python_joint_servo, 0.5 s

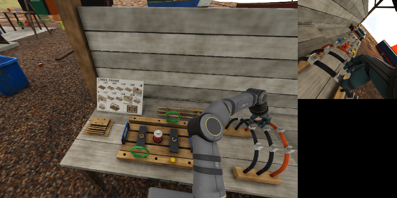R joints -13 60 -78 74 36 58 40, 496 -332 299, 0 0 -100, 0 -100 0, 29, tips 13 19 105, 20 60 105, 5 60 105. Torso joints 574. Base. Camera 24 170 815, 75 10 -65, 13 -99 0
arm.servo_j([-0.227, 1.050, -1.365, 1.292, 0.622, 1.010, 0.691])
arm.gripper.move(0.029)
arm.move_thumb(0.013, 0.019, 0.105)
arm.move_index(0.020, 0.060, 0.105)
arm.move_middle(0.005, 0.060, 0.105)
torso.move(0.574)
base.move(0.000, 0.000, 0.000)

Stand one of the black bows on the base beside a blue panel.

arm.servo_j([-0.239, 1.079, -1.328, 1.348, 0.640, 0.935, 0.692])
arm.gripper.move(0.018)
arm.move_thumb(0.013, 0.025, 0.105)
arm.move_index(0.020, 0.055, 0.105)
arm.move_middle(0.005, 0.055, 0.105)
